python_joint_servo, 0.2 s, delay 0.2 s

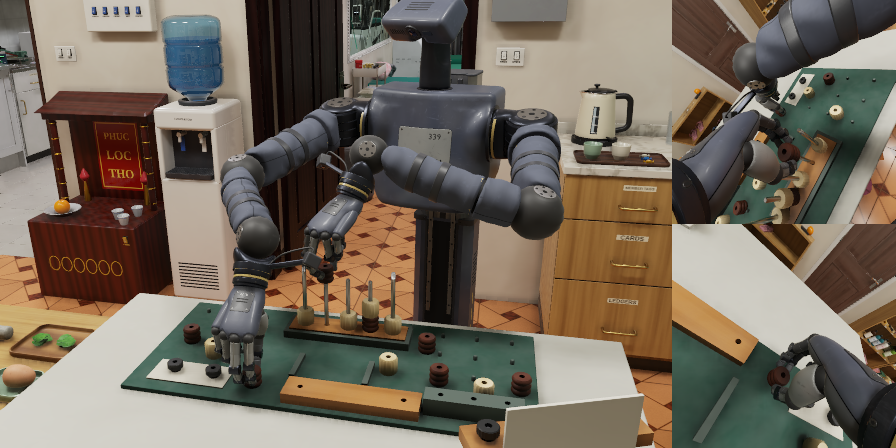R joints 78 20 -83 61 58 -55 37, 726 -94 36, 0 0 -100, 98 20 0, 26, tips 15 26 124, 23 67 126, 6 67 125, -10 40 64, -21 39 58. L joints 78 15 -72 103 48 -90 62, 524 -54 146, 0 -1 -100, -95 32 0, 25, tips 15 -27 125, 24 -66 125, 6 -67 125, -10 -43 56, -22 -42 51. Torso joints 678. Base. Camera 1493 432 630, -85 -40 -35, -43 90 -2
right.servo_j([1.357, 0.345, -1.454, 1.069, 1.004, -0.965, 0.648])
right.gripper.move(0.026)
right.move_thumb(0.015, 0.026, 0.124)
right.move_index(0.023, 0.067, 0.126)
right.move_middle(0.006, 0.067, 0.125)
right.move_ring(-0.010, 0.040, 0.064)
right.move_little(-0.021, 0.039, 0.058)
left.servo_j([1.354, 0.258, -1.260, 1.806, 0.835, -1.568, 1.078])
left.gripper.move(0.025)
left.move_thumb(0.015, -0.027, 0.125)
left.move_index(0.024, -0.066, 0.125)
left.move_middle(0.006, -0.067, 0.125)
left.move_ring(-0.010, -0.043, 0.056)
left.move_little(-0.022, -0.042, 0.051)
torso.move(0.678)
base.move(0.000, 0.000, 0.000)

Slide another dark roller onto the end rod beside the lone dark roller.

right.servo_j([1.357, 0.344, -1.454, 1.067, 1.004, -0.965, 0.647])
right.gripper.move(0.010)
right.move_thumb(0.016, 0.041, 0.120)
right.move_index(0.022, 0.058, 0.123)
right.move_middle(0.006, 0.060, 0.123)
right.move_ring(-0.010, 0.040, 0.061)
right.move_little(-0.020, 0.040, 0.055)
left.servo_j([1.331, 0.265, -1.274, 1.810, 0.812, -1.550, 1.082])
left.gripper.move(0.010)
left.move_thumb(0.017, -0.042, 0.121)
left.move_index(0.023, -0.058, 0.124)
left.move_middle(0.006, -0.061, 0.123)
left.move_ring(-0.011, -0.043, 0.056)
left.move_little(-0.021, -0.041, 0.051)
